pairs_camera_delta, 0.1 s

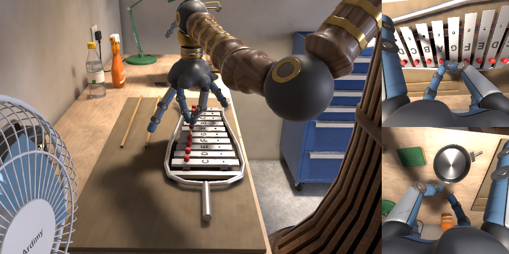R 5 -353 1442, 0 90 44, -66 33 -68, 23, tips 0 -21 179, 143 0 160, 0 21 179, -145 0 158. L 1 -25 989, -1 90 44, 64 34 -69, 0, tips 0 6 179, 137 0 165, 0 -9 179, -137 0 165. Base. Camera 499, 0 -90 -44

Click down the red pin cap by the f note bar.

R: position x=+2 y=-1 z=-1 rotation rx=+0.1 ry=+0.0 rz=+0.1 grip=+1 thumb thumb_x=+0 thumb_y=+0 thumb_z=+0 index index_x=+4 index_y=+0 index_z=-4 middle middle_x=+0 middle_y=+0 middle_z=+0 ring ring_x=+0 ring_y=+0 ring_z=+0 | L: position x=+0 y=+10 z=-21 rotation rx=+0.0 ry=-0.1 rz=+0.0 grip=+1 thumb thumb_x=+0 thumb_y=-8 thumb_z=-4 index index_x=+0 index_y=+0 index_z=+0 middle middle_x=+0 middle_y=+12 middle_z=-6 ring ring_x=+0 ring_y=+0 ring_z=+0
